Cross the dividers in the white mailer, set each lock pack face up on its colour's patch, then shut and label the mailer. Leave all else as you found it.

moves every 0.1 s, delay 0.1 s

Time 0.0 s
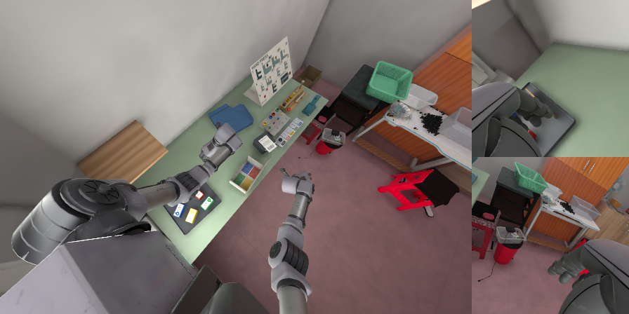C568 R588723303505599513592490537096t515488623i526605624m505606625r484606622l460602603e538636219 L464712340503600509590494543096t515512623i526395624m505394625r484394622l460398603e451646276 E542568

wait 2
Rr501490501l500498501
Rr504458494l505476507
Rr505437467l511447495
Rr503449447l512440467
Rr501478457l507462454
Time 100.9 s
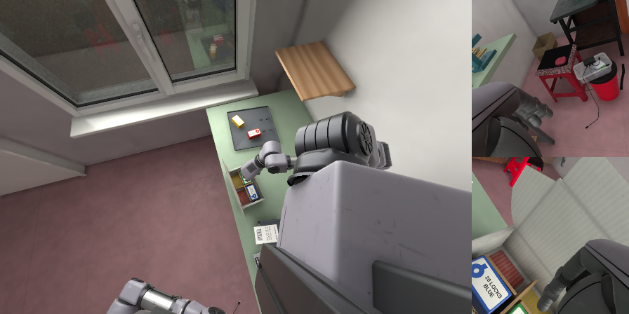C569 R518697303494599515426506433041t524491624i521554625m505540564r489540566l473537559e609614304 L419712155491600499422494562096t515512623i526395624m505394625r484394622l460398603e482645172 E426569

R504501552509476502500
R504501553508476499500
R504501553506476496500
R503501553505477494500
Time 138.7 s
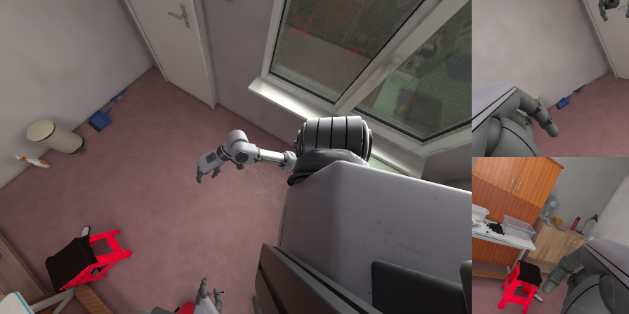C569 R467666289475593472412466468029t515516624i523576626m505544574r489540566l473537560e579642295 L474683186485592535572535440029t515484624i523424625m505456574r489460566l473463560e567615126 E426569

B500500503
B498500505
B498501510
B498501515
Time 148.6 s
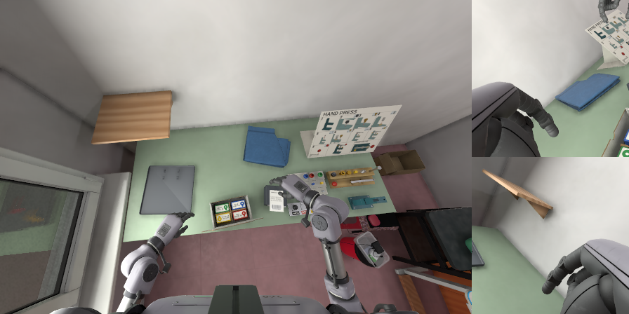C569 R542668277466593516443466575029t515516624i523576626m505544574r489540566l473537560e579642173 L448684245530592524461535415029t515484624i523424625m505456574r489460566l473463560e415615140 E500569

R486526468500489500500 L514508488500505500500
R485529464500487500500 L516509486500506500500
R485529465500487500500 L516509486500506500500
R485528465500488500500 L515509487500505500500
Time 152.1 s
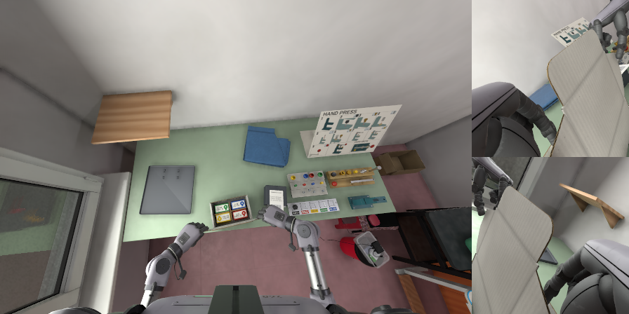C569 R530703248462593504421466551008t516529624i522560626m505544574r489540566l473537560e566639160 L461703233533592519449534421009t515470624i522437625m505456574r489460566l473463560e431621140 E500569

Rt500502499i500496498l500500499 Lt500495500i500505500
Rt500508497i499491496m500500498r500500498l500500498 Lt500497499i500502499
Rt501513495i499485494m500500497r500500497l500500497 Lt500492497i499507497m500500498r500499498l500500498
Rt501515496i499486495m500500497r500500497 Lt501487495i499513494m500500497r500500497l500500497
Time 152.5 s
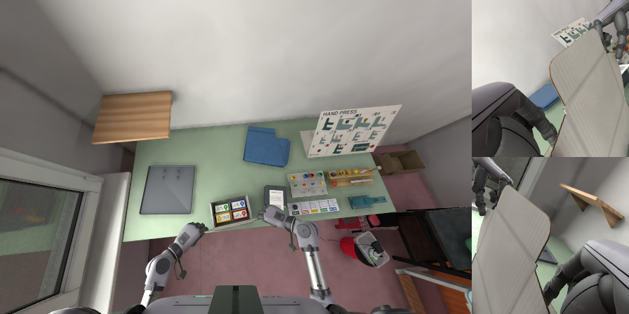C569 R530703248462593504421466552004t516532624i521557625m505544573r489540565l473537559e566639160 L461703233533592519449534421005t516468625i522440625m505456574r489460566l473463560e431621140 E500569

Ri499487495m500500497r500500497l500500497 Lt501486495i499513495m500500497r500500497
Rm500500497r500500497 Lm500500497r500500497l500500497
Rt500512496i499487495m500500497r500500497l500500498 Lm500500497r500500497
Rm500500497r500500497l500500498 Lm500500497r500500497l500500498
Rm500500497r500501497l500501498 Lt500489497m500500497r500500497l500500498
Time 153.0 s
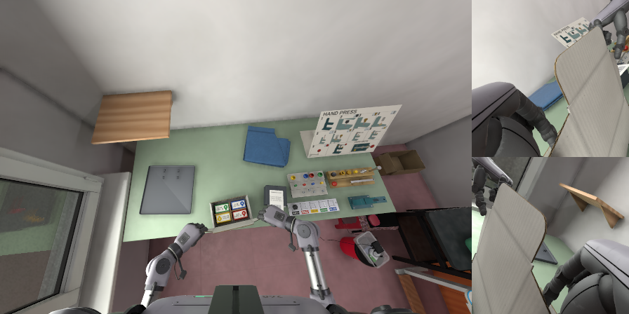C569 R530703248462593504422466552000t516535623i521555625m505544568r489540560l473537555e566639160 L462703233533592519449534421000t516464623i521443624m505456569r489460561l473463555e432621140 E500569

Li499511496m500500497r500499497l500499498
Rt500512496i499486494m500500497r500501498l500501498
R500500501500499500500 L500500501t500488496i499512496m500500497r500499498l500499498
R498500504500494500500 L500500505500505500500
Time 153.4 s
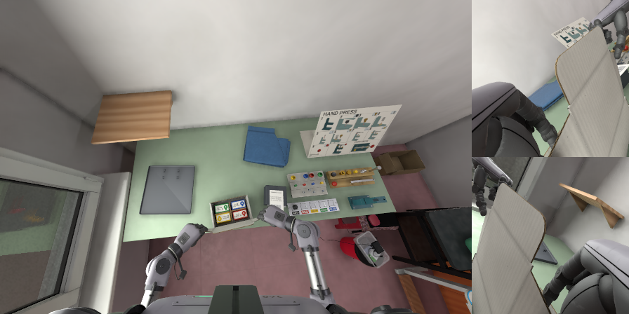C569 R530703248462593504422466552000t516535623i521555625m505544565r488541557l473539553e566639160 L462703233533592519449534421000t516464623i521443624m505456566r488459558l473462553e432621140 E500569

R495501509500489500500m500501498r500501499l500501499 L500501509500510500500
R494501512500487500500 L500501513501513500500t501487496i499512495m500499498r500499499l500499499
R493502511500487500500 L500502513500514500500
R493502509500487500500 L502502511500514500500
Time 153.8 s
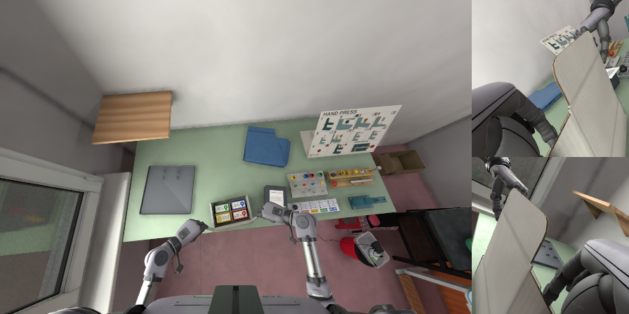C569 R528703252462593498414466538000t515535623i521554624m505545563r488542556l472540551e564644170 L462703238536592513437534431000t515463623i521444624m505455563r488458556l472461551e426627147 E500569

R491502509500487500500 L504501511500513500500
R490502507499486500500 L506501511500513500500
R489502507499486500500 L507502511499513500500
R488502507499487500500 L508502512499514500500
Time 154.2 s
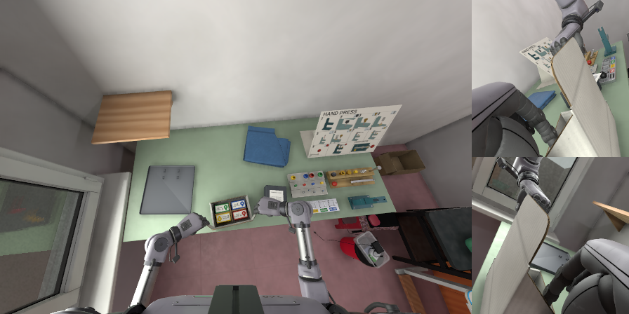C569 R525703255463593491409466523000t513536623i521553624m505545563r488542556l472540551e560647178 L463703242537592507426534442000t514462623i521445624m505455562r488458556l472461551e425632153 E500569

R487503507498487500500t504512497i499489496r500501500l500501499 L508502512498514499500
R487504507496487499500 L509503512497512499500
R486506510495489499500 L508505515495511499500
R488509513492492499500i499489495 L506509518492508498500
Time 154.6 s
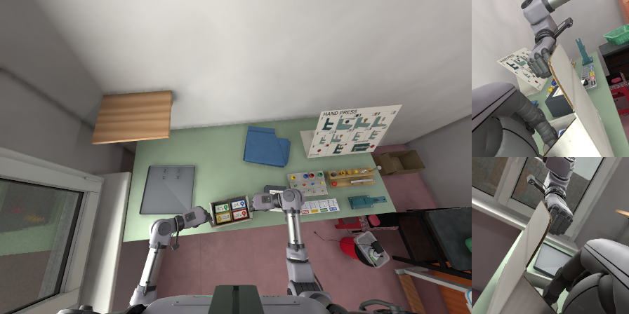C569 R519704258466592481406467507000t514538623i521552624m505545563r488543556l472540550e552650189 L467704247539592497417533456000t513461623i521447623m505455562r488458556l472461551e427639163 E500569

R490512516489496498500 L502512519489504497500t504489496r500499500l500499499
R493515517488500497500 L500514519488500497500
R495516516488503498500 L497516517488497497500
R497518514488504498500 L497518514489496497500
